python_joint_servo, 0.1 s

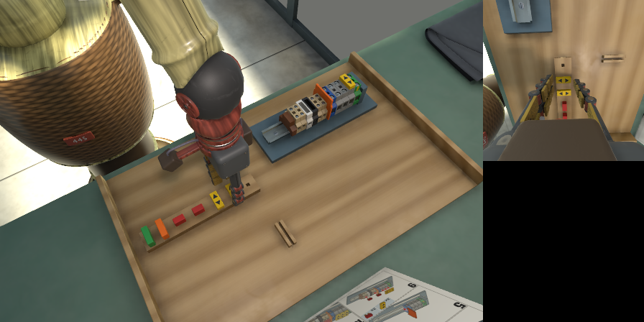R joints -33 17 41 95 1 27 -69, 454 279 61, 0 1 -100, 98 19 0, 46. Torso joints 261. Camera 738 235 644, -48 12 -87, 33 94 -5
arm.servo_j([-0.578, 0.299, 0.708, 1.661, 0.015, 0.466, -1.198])
arm.gripper.move(0.046)
torso.move(0.261)

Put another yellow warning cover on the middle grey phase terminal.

arm.servo_j([-0.578, 0.316, 0.715, 1.653, 0.014, 0.452, -1.198])
arm.gripper.move(0.025)
